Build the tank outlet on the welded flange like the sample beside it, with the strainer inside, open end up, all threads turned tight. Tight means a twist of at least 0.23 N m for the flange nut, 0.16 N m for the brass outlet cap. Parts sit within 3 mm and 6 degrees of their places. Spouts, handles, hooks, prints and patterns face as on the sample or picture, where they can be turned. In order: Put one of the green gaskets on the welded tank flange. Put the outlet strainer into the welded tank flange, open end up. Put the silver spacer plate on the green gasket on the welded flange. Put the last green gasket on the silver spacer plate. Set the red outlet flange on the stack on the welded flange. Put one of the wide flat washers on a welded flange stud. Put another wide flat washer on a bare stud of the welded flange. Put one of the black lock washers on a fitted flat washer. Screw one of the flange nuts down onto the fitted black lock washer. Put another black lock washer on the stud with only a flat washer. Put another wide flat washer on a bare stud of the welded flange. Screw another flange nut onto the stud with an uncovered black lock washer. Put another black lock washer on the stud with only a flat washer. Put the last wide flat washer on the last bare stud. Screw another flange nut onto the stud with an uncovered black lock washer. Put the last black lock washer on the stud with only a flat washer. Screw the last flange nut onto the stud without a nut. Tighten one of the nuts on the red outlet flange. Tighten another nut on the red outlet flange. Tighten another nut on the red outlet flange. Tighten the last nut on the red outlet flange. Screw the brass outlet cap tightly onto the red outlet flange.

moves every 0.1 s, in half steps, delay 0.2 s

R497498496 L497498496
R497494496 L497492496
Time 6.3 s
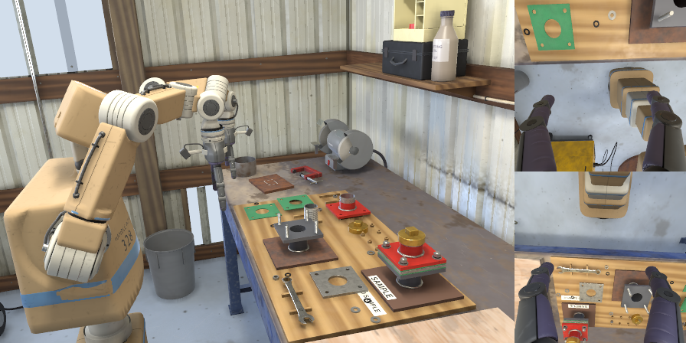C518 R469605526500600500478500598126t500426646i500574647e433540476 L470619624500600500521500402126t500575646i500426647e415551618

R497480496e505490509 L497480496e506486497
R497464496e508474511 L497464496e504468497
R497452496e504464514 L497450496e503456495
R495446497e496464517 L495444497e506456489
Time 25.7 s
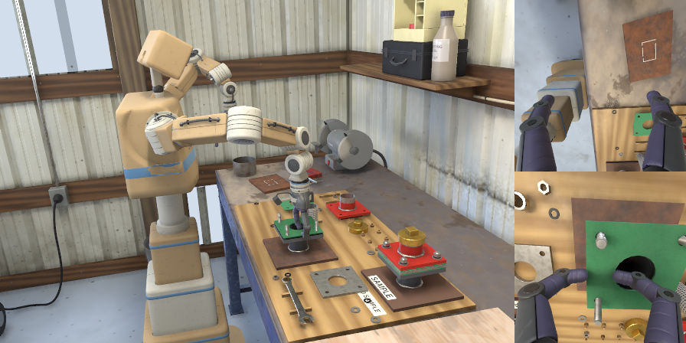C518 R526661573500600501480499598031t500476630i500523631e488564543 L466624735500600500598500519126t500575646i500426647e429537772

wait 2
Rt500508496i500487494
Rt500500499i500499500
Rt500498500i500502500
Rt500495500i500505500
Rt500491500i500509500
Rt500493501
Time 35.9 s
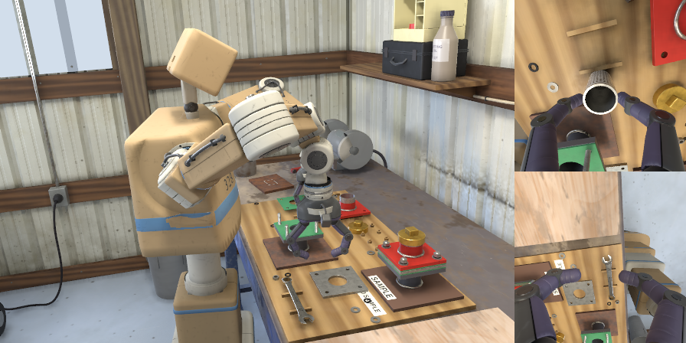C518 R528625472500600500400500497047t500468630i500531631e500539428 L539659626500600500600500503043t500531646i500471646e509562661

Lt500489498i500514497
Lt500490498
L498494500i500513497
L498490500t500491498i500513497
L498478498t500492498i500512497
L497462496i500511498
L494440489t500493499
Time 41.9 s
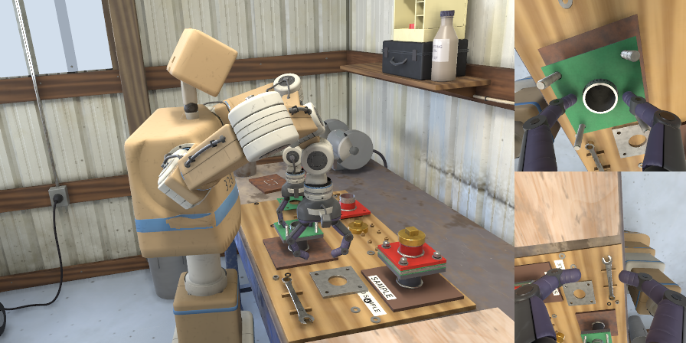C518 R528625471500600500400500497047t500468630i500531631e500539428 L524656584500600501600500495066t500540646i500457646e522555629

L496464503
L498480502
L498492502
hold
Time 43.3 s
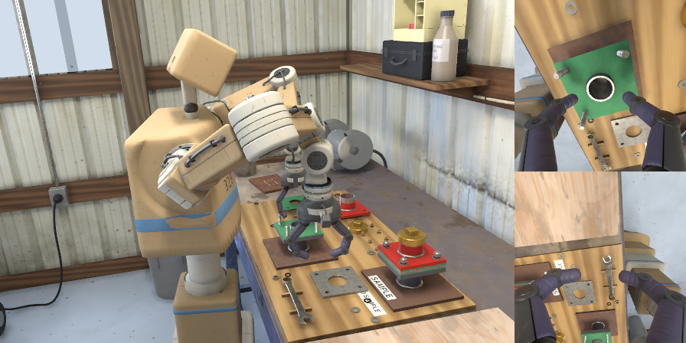C518 R528625471500600500400500497047t500468630i500531631e500539428 L524648584500600501600500495064t500540646i500460647e520550630

Lt500551484i500447485
Lt500542481i500454481
Lt500524485i500471484
Lt500512492
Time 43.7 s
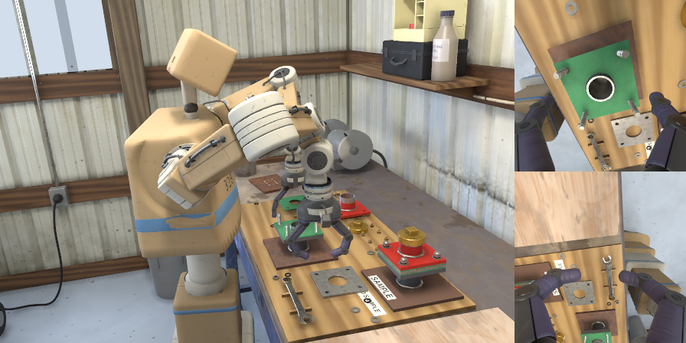C518 R528625471500600500400500497047t500468630i500531631e500539428 L524648584500600501600500495126t500589635i500411637e520550630

hold
hold
R502510516500510500500i500501500 L504490487496498501500t500493505i500504502
R511526533500524500500 L512482472490496501500t500488509i500513508
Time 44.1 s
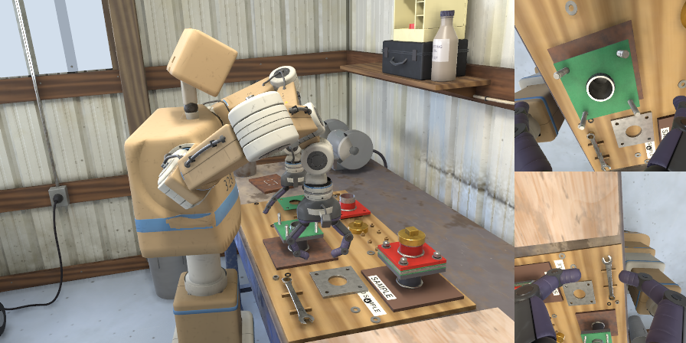C518 R528625471500600500400500497047t500468630i500531631e500539428 L524648584500600501600500495126t500601627i500400630e520550630

R520544554500540500500 L523478450484494500500t500488509i500513508
R526556567500552500500 L531482435480492501500t500486510i500512508
R529564575500560498500 L537500424476490500500t500488508i500512508
R532568580500564498500 L538520418472488500500t500499500i500502501
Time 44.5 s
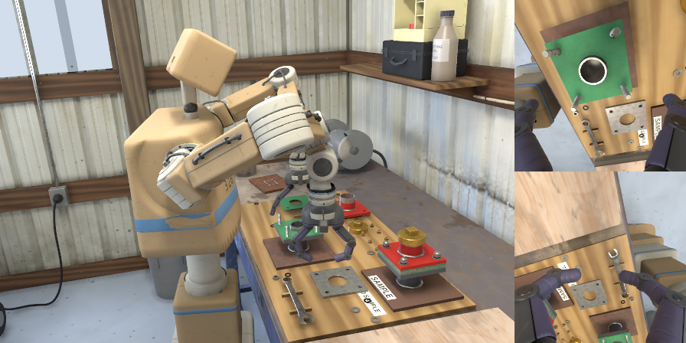C518 R532634481499600499403500524048t500468630i500532631e511543437 L529644574499600490600500499126t500588638i500412638e521550629

R532570582502564498500 L536536418471488498500t500497501i500508504e519552479
R530572582502564498500 L535548420473490498500t500498502i500504503
R530568579502564498500 L533552424475490498500t500498502i500503502
R532570580502564498500e535562586 L533554424473490496500t500497502i500502502
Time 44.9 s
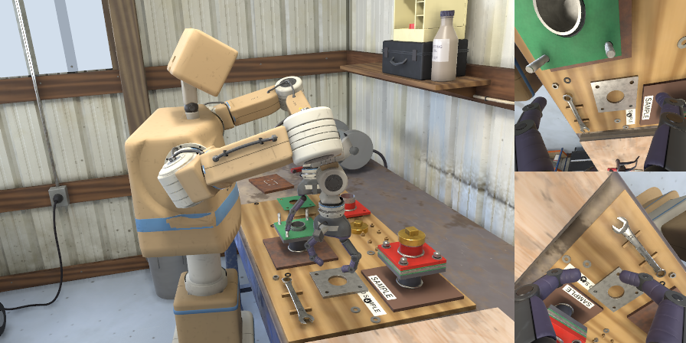C518 R540650499499600499425500566048t500468630i500532631e525553455 L537651556501596472600501507126t500582641i500420642e525561624

R532568578500562498500e525558587 L532552431475490496500i500503502
R529564575500560498500 L529550435477490495500t500494503i500510504
R523558563502554498500 L524544444479490495500t500499500i500503501
R517548546502542498500 L518538457483492496500t500494502i500509503
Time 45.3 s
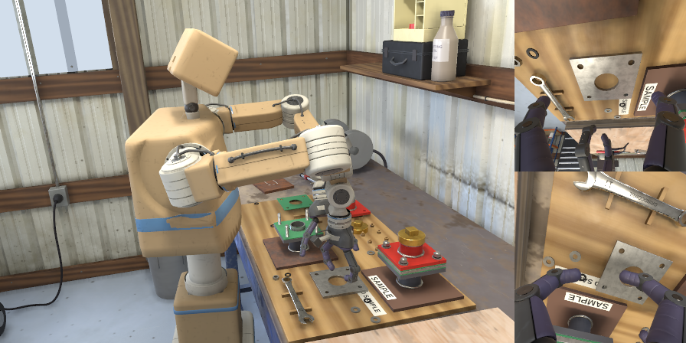C518 R547665515499600499462501593048t500468630i500532631e530566473 L545663540505590456599502514126t500578644i500423645e527575618

R510538527502526498500 L508532475490496497500t500501500i500496499
R504526512 L501524490
R500514502 L498514498
hold
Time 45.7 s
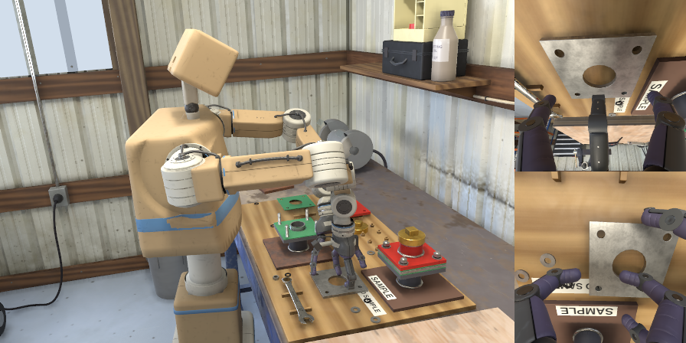C518 R550674522499600500483500598048t500468630i500532631e531575480 L548670533507586449599502517126t500577645i500425646e527584616

Li500499499
hold
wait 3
R498498498
hold
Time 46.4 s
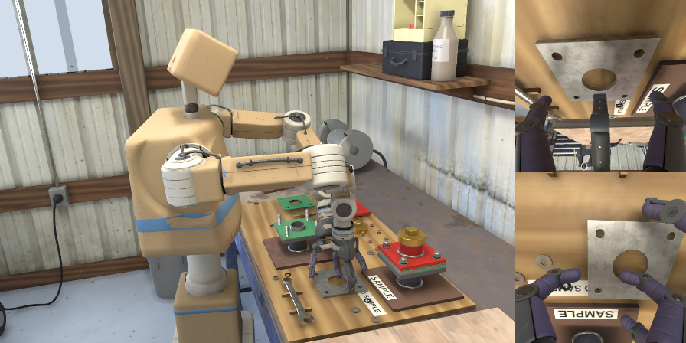C518 R550675522500600500482500598048t500468630i500532631e531575480 L548671533508586449599501517126t500578644i500423645e527584616

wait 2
R496496499 L496496511
L493494519
L493496521502500498500
R496498501 L494498515
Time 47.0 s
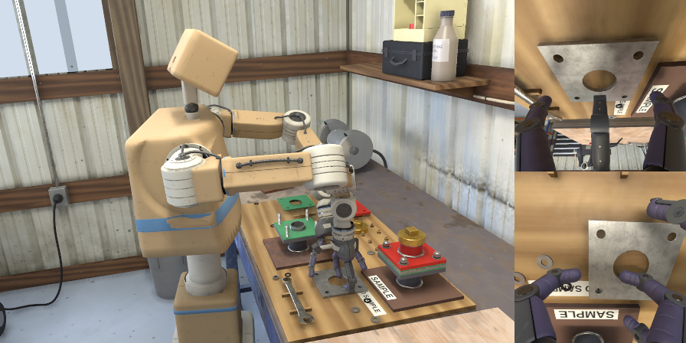C518 R550675522500600500482500598048t500468630i500532631e531575480 L547670535508586449599501517126t500578644i500423645e527584618

R496498499 L495498509
hold
hold
hold
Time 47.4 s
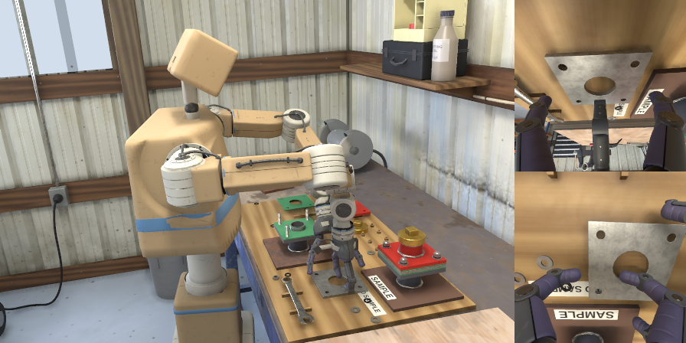C518 R549675522500600500482500598048t500468630i500532631e531575480 L547670538508586449599500517126t500578644i500423645e526584620

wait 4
R498512500498500500500 L501510492
R498526500 L502522484498500500500
R498530500 L500526484
R498524500 L498518488
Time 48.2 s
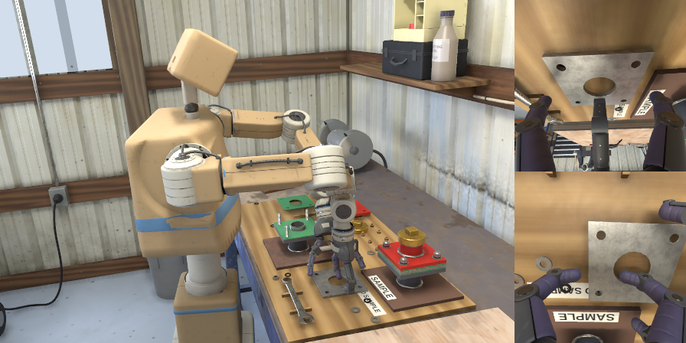C518 R549678522500600499482501598048t500468630i500532631e531578481 L547673536508586449599501517126t500578644i500423645e526586618

R496512499 L497508492
hold
L498500500
hold
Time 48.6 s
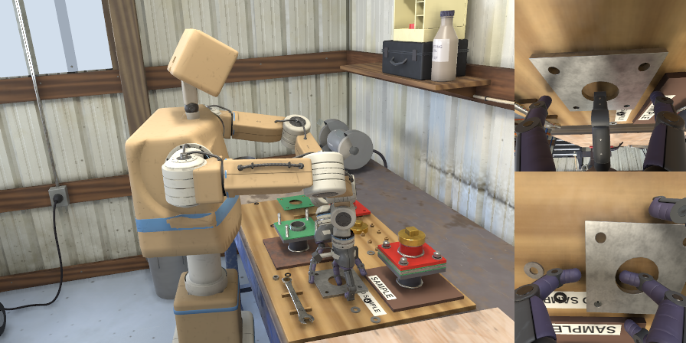C518 R549681522500600499482501598048t500468630i500532630e531580482 L547676534509585449599500517126t500579644i500423645e526588616

Rt500505500i500494500 Lt500499500
Rt500511500i500488500
hold
Rt500512499i500488500
Rt500503498i500493497
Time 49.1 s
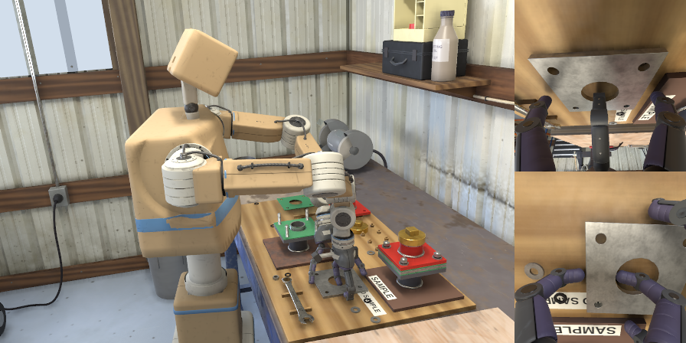C518 R549681522500600499482500598034t500475631i500525631e531580482 L547676534509585449599500517126t500579644i500423645e526588616

Rt500508495i500485492 Lt500498501
Rt500512492i500477487
Ri500479488
Rt500514493i500477488
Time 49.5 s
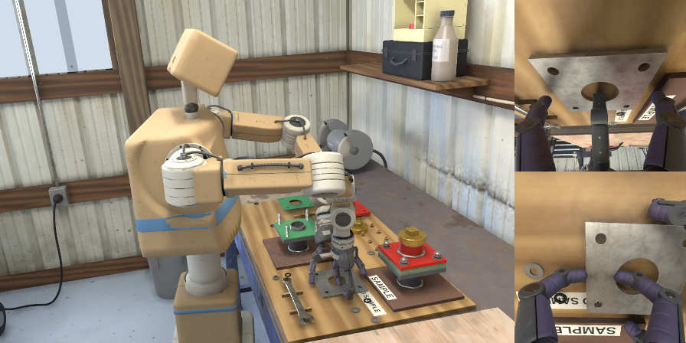C518 R549682522500600499482501598032t500476630i500524630e531580482 L547676534509585449599500517126t500579644i500423645e526588616

R498496500 Lt500497501
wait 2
R498492500496500499500
R498486500492500497500 L496498501500500502500
R498480500485500496500
R496476503483500496500 Lt500497501
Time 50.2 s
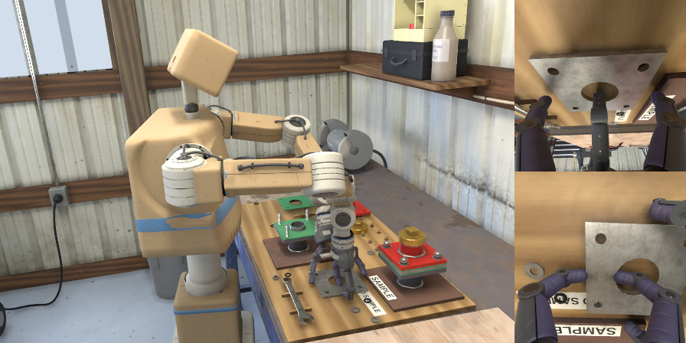C518 R549681522500600497482503598031t500476630i500524630e530580484 L547676534509585449599500517126t500578644i500423645e526588616

R497476505481500497500
R497476505483500496500
R497478505485500496500
R497480505488500498500
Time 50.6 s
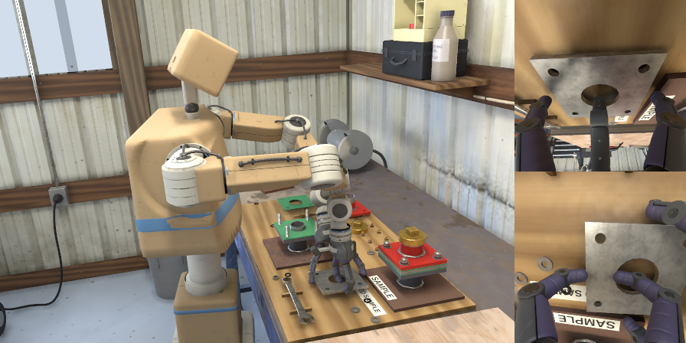C518 R549678522503599485483516597031t500476630i500524630e529578493 L547676534509586449599500517126t500578644i500423645e526588616

R496484503 Lt500497502
Lt500496502
Lt500495502
Lt500495502
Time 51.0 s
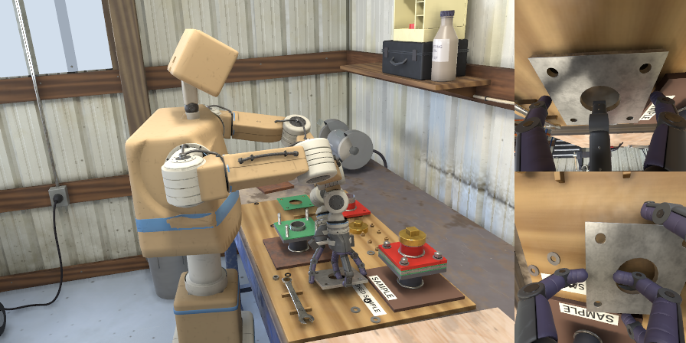C518 R549675522504597478483523596031t500476630i500524630e527577498 L547676534509586449599500517126t500578644i500423645e526588616

Lt500495502
Lt500495502
Lt500487503i500511502
L498502498t500488501
L496500499498500502500t500501500
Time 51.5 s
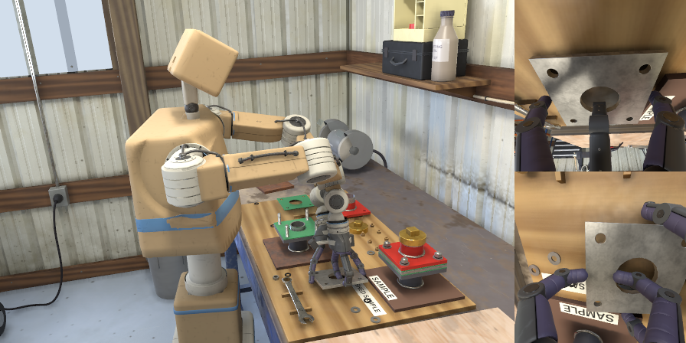C518 R549675522504597478483523596031t500476630i500524630e527577498 L547676534509586449599500517126t500573646i500424645e526588616

Lt500496502i500510504
L496498499500500502500t500484505i500526506
Lt500470506i500539506
Rt500515491i500478488 Lt500468505i500544504
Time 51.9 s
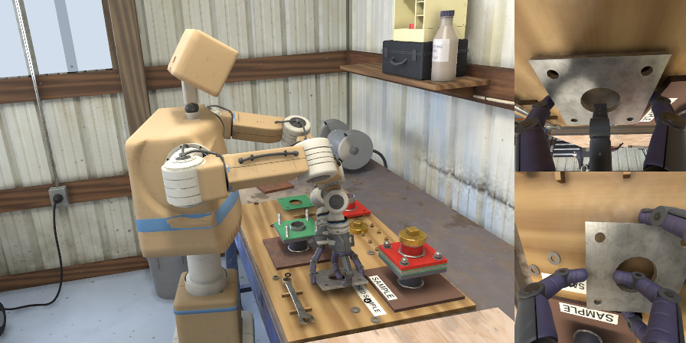C518 R549675522504597478483522596031t500476631i500523630e527577498 L547676534508586449599501517126t500572646i500430646e526588616

Lt500468504i500545503
hold
R498496500t500508496i500488495
Rt500499500i500499500
Rt500498500i500502500
Rt500495500i500505500
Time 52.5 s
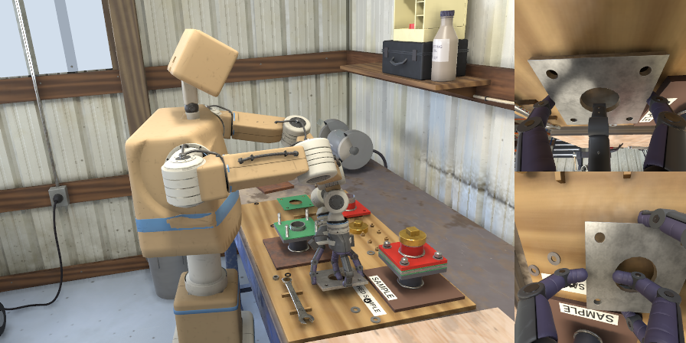C518 R549675522504597478483522596031t500476631i500523630e527577498 L547677534507586449599502517124t500570646i500430647e526589616

Rt500491500i500509500
hold
Rt500496499i500505500
hold
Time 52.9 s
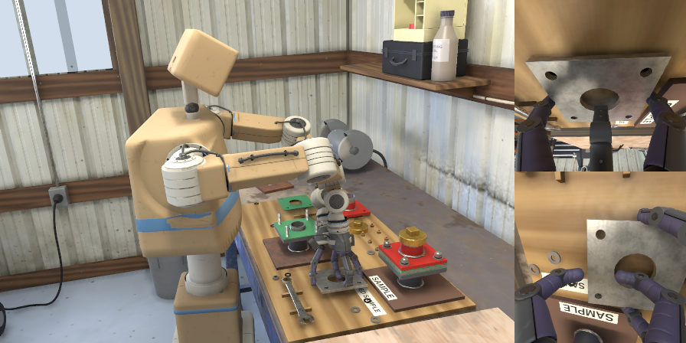C518 R549675522504597478483522596045t500468631i500529630e527577498 L547677534507586449599502517124t500570646i500430647e526589615

R496496499
R498494498
R498484498 L498490500
R498468498 L498488500
R497454492 L498486500
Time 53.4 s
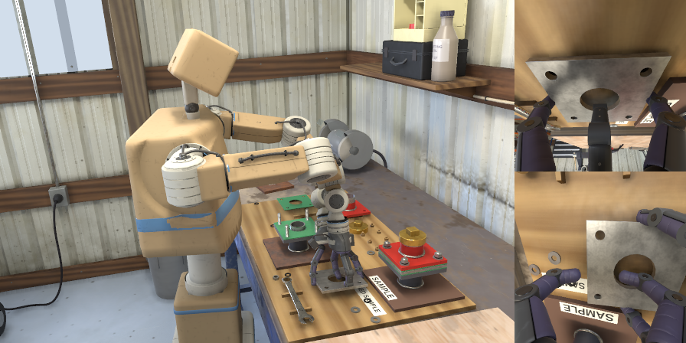C518 R549674522504597478483522596048t500467630i500531630e527576497 L547677534507586449599502517124t500570646i500430647e526589615

R499446480 L498486500
R500456476e501460482 L498482500
Re499476494 L496478501
R497492496 L496478501
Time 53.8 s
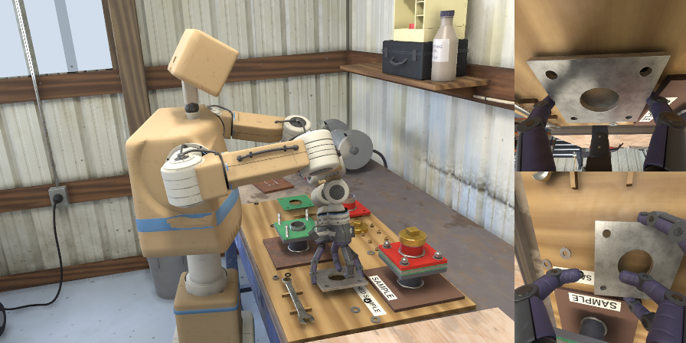C518 R550665520504597478483522596048t500467630i500532630e528568493 L547676534507586449599502517124t500570646i500430647e526588616

hold
L499488504
hold
hold
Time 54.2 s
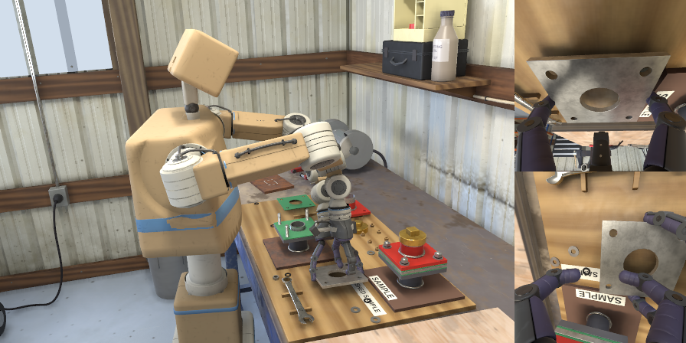C518 R550664519504597478483522596048t500467630i500532630e528567493 L547673534507586449599502517124t500570646i500430647e526586616

hold
R492482489500492500500 L494472503
R484464476502480500500 L493450509i500544503
R475452455506462501500 L489430520502500500500
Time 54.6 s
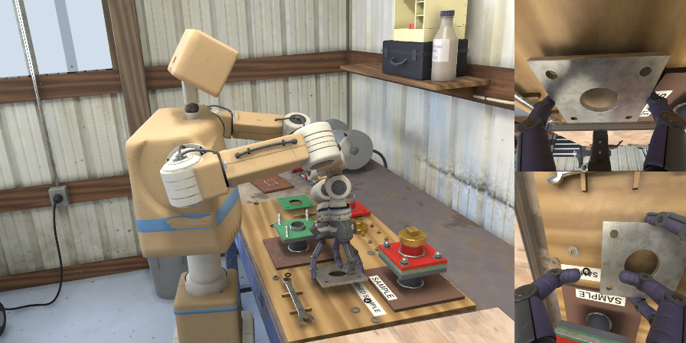C518 R550663519504597478482522596048t500467630i500532630e528566492 L547673534507586449599502517124t500570646i500430647e526585617

R467448438508448503500 L482418531504500501500
R463444431509442505500 L479410537504500501500
R463442429507440507500 L478412544504500501500
R463444431505442507500 L473422552506500501500e487440546
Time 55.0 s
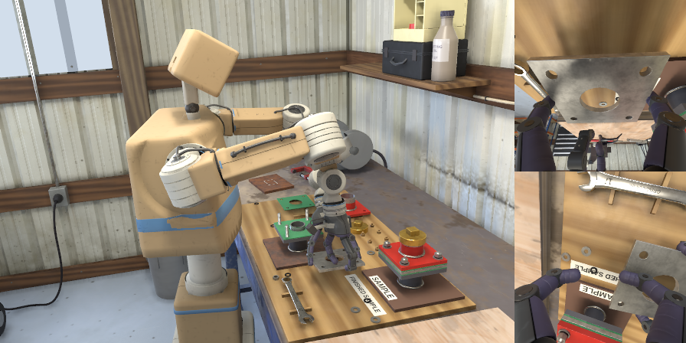C518 R545654509509598485454518587048t500467630i500532630e528555472 L545658539507587451598502517124t500570646i500430646e526574624

R464444433505442507500 L471432563e481446551
R463444431505442509500 L464450574504500501500e477460560
R465442430503440510500 L461466580504498501500e472472569
R463444431503440510500 L458482585506500501500e469488567
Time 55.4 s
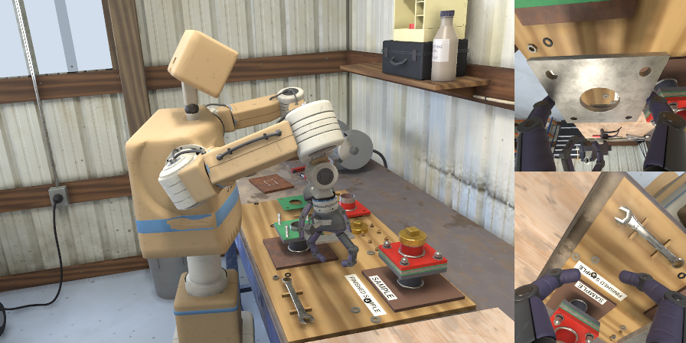C518 R538642494510599494420512560048t500467630i500532630e520546450 L539644551507588453598501518124t500570646i500430646e523563636

R466444434501442510500 L460490585504500501500e464492572
R469450438501446510500 L460494587504500501500e458494575
R472458448499454508500 L460496585504500501500e455496567
R480466460499466506500 L463498578504500501500e456500557
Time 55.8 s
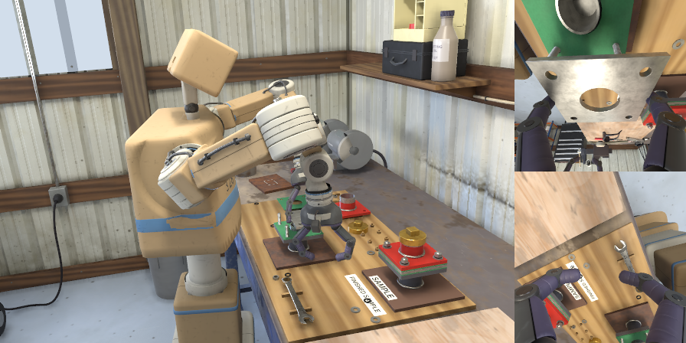C518 R531630479505600500402505520048t500467630i500532630e506542431 L531641569507590456598501519124t500570646i500430646e515561652

R486476476499478504500 L469504563504500501500e463504548
R492488487499488504500 L480512541e477510526
L490516518502500502500e495510507
L495510505
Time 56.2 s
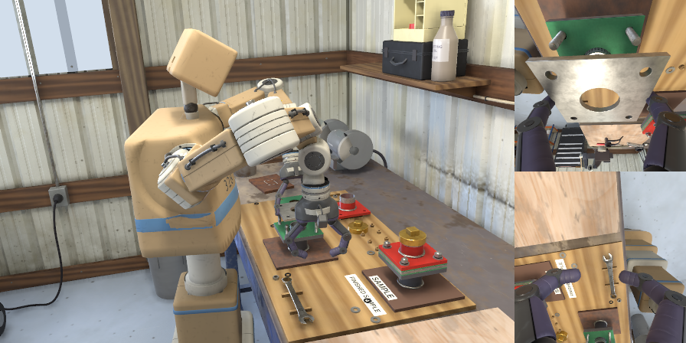C518 R527624472501600501400501498048t500467630i500532630e500541426 L524643584507591459598501519124t500570646i500430646e507562663

hold
hold
R496496501 L498492500
hold
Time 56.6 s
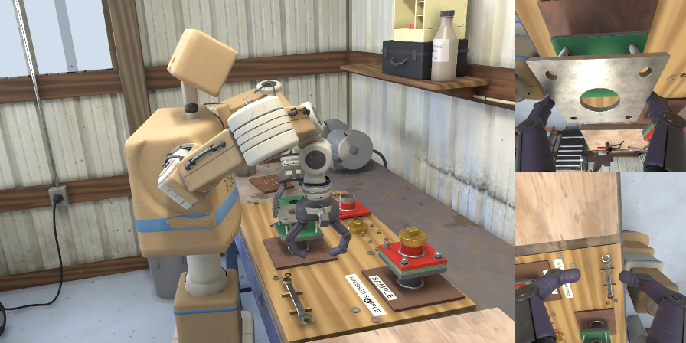C518 R527625472500600501400500497048t500467630i500532630e500541426 L523646585506591460598502519124t500570646i500430646e507563663

L500498500502498500500
L500502500
L500502500
L498498500
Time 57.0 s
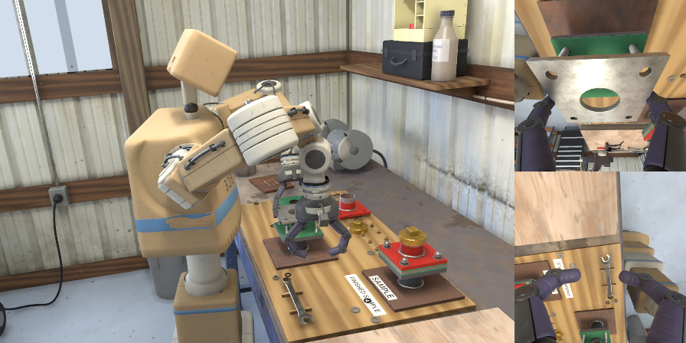C518 R527624472500600500400500497048t500467630i500532630e500541426 L524647585507592461598501520124t500570646i500430646e508564662

L496498503t500468504i500543503
L496500503
L496502501
L498502500
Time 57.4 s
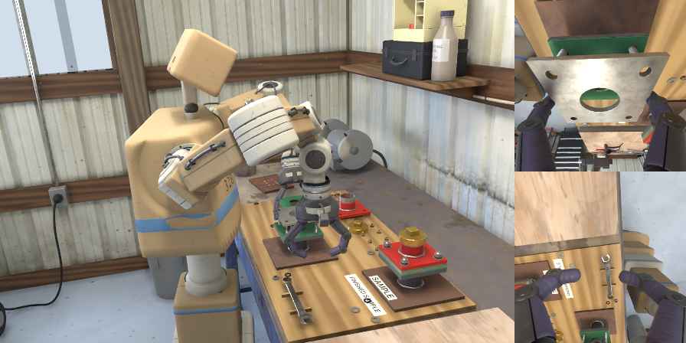C518 R527624472500600500400500497048t500467630i500532630e500541426 L524648585507592461598501520124t500570646i500430646e508565662

hold
hold
L496494501
hold
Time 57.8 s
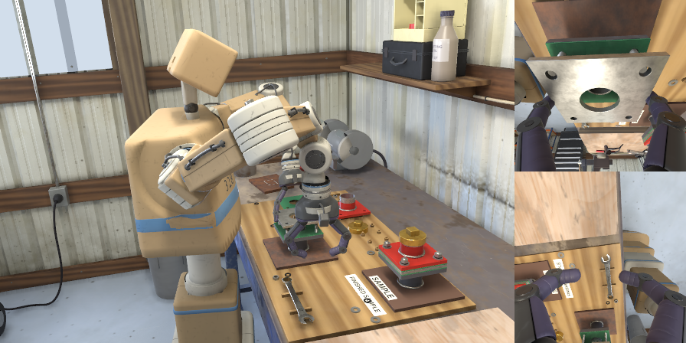C518 R527624472500600500400500497048t500467630i500532630e500541426 L524650585507592461598501520124t500570646i500430646e509566662

hold
L498500500
L498510500
L498518500
L498520500
